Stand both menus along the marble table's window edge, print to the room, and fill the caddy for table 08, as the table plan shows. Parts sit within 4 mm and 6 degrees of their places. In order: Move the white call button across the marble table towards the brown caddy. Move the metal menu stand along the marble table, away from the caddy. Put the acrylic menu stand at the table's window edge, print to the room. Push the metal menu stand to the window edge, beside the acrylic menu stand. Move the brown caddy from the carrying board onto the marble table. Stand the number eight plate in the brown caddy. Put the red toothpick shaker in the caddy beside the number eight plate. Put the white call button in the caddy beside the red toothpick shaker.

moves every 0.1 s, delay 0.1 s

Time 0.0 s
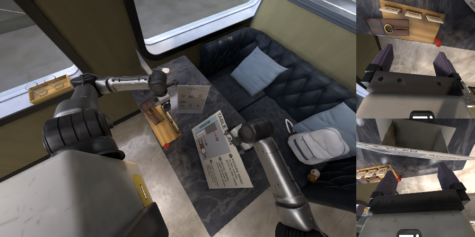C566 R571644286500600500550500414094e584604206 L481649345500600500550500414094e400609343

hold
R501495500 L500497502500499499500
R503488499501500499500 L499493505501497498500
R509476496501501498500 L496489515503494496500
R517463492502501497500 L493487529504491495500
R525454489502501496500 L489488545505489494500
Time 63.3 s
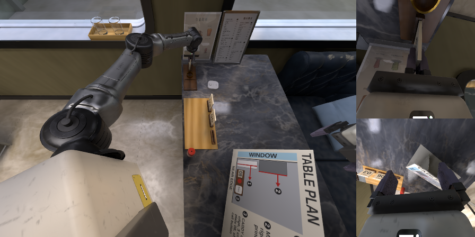C566 R612585267521597510544500410094e598565184 L525644430500596530400500502005e465581364

L500507500
L500507500
L500505500
L500503500
hold
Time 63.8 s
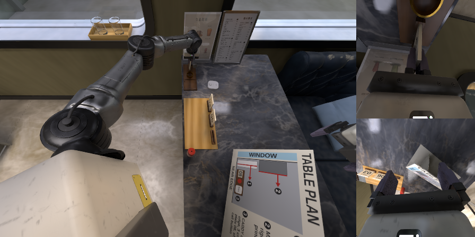C566 R612585267521597510544500410094e598565184 L525648430500596530400500502005e466582364

hold
L500501500500500500510
L500501500500500500505
hold
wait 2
L500500500
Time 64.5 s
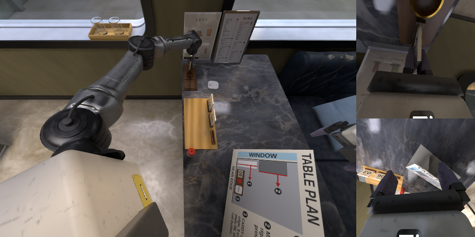C566 R612585267521597510544500410094e598565184 L525648430500596530400500502010e466583364

L500499500500500500514
hold
hold
hold
hold
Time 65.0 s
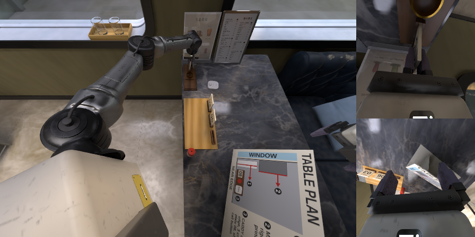C566 R612585267521597510544500410094e598565184 L525648430500596530400500502013e466582364

hold
hold
hold
L500497500
L500490500
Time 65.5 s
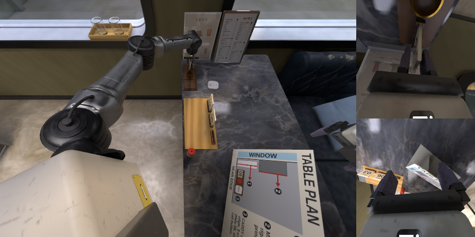C566 R612585267521597510544500410094e598565184 L525648430500596530400500502024e466582364

L500479499499500500500e495486503
L500469495498500500500
L500470479496500500536
L499483455493500500500
L498496436492500500500
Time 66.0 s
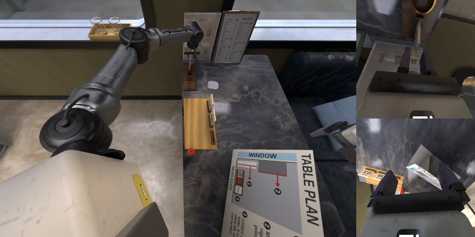C566 R612586267521597510544500410094e598565184 L525636424501597526400500502024e461576365

L498503428493500500500
L499504427494500500500e473495501
L499503428494500500500
L498503429495500500500
L498504429495500500500
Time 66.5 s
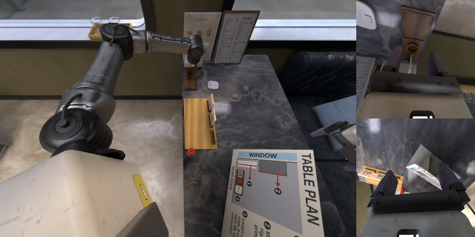C566 R612586267521597510544500410094e598565184 L524636388501599516400501502060e445573367

L498505428496500501500
L498504428496500501500
L498504428496500500500e506503500
L498505429496500500500e512503500
L498505429496500500500
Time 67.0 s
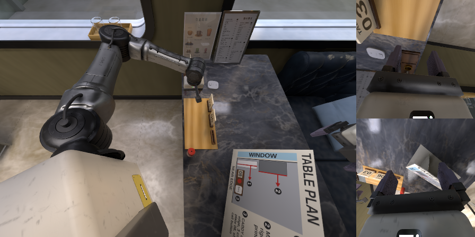C566 R612585267521597510544500410094e598565184 L522638352501599510400501502060e443575367

L498505428496500500500
L498506428
L498506428497500501500
L498506428497500501500e543514494
L498506429497500500500
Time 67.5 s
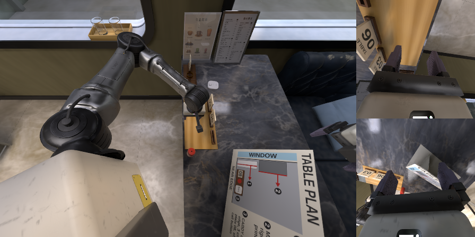C566 R612586267521597510544500410094e598565184 L520641315500600505400500502060e456580366

L498506432497501500500
L498506436
L498506445498500500500
L499506456498500500500
L499506468
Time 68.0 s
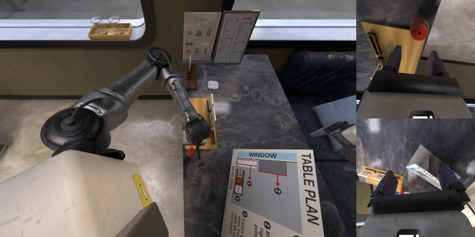C566 R612586267521597510544500410094e598565185 L519644283501600502400501502060e481590357

L499505480499500500500
L499503490
hold
L500500499
hold
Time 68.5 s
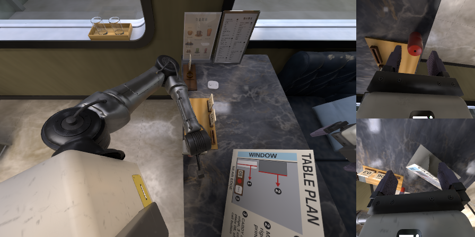C566 R612586267521597510544500410094e598565184 L518645276501600501400501502060e489595352

hold
L501506500499500501500
L501512501
L500518501
L500521500500500500472
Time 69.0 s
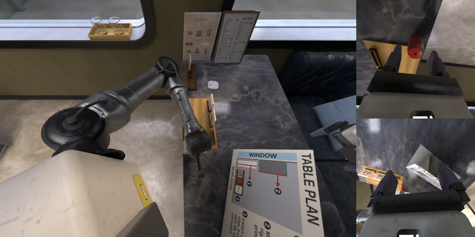C566 R612586267521597510544500410094e598565184 L519649276500600500400500502060e489596352

L500518499
L500512500
L500506500
hold
hold
